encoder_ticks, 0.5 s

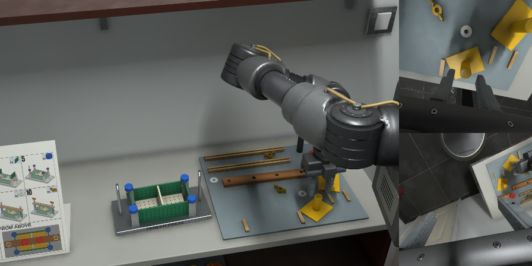R joints 155 5 -125 119 -34 45 -154, 381 -62 450, 0 0 -100, 0 100 0, 110. L joints 85 32 -114 128 -71 -20 16, 367 218 88, 1 0 -100, 20 -98 0, 38. Torso joints 847. Base. Camera -712 527 1066, 81 2 -59, 1 -100 -1
3812,2110,621,3401,1664,2559,294,110,3016,2410,749,3510,1240,1820,2227,38,847,0,0,2048

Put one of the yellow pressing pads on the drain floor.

3812,2111,621,3402,1664,2559,295,110,2976,2408,742,3472,1258,1790,2185,38,847,0,0,2048
